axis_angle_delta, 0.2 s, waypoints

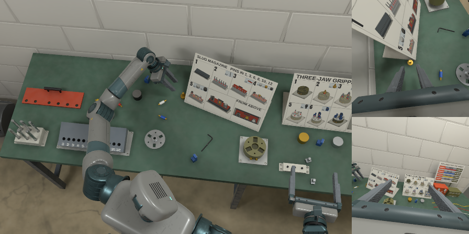R 429 -439 535, 92 25 -31, 28 -96 3, 128. L 723 287 122, 12 -44 -89, -96 -27 0, 40. Base. Camera -92 -252 1846, 35 23 -91, 46 -89 -5

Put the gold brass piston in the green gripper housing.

right position: 0.0 0.0 0.0; rotation: -0.62 -0.78 -0.01 0.1
left position: 0.5 -1.4 -2.5
base: 0.0 0.0 0.0
